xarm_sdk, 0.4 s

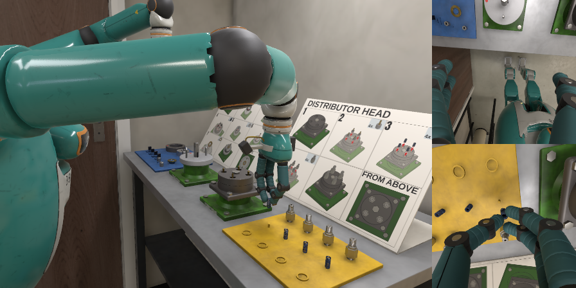R 546 -206 78, 0 2 -100, 12 99 2, 0, tips 0 -9 146, 12 10 148, -12 6 146. L 432 172 275, 0 0 -100, 0 -100 0, 126, tips 0 75 145, 12 -74 147, -12 -74 147. Base. Camera 109 -726 355, 48 85 -23, 87 -49 2
right.set_servo_cartesian([546.2, -206.2, 78.4, 179.1, 0.1, 173.1])
right.set_gripper_position(0)
right.move_thumb(0.0, -8.7, 145.7)
right.move_index(11.5, 9.7, 147.9)
right.move_middle(-11.5, 5.8, 145.8)
left.set_servo_cartesian([431.7, 172.4, 275.3, -179.8, 0.0, 0.1])
left.set_gripper_position(850)
left.move_thumb(0.0, 75.1, 145.4)
left.move_index(11.5, -74.1, 146.5)
left.move_middle(-11.5, -74.1, 146.5)
base.move(0.0, 0.0, 0.0)

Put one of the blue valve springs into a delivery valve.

right.set_servo_cartesian([556.5, -133.3, 129.2, 177.3, -0.6, 173.2])
right.move_thumb(0.0, -5.1, 144.3)
right.move_index(11.5, 4.3, 146.1)
right.move_middle(-11.5, 5.9, 145.8)
left.set_servo_cartesian([431.8, 172.7, 274.8, -179.8, 0.0, 0.1])
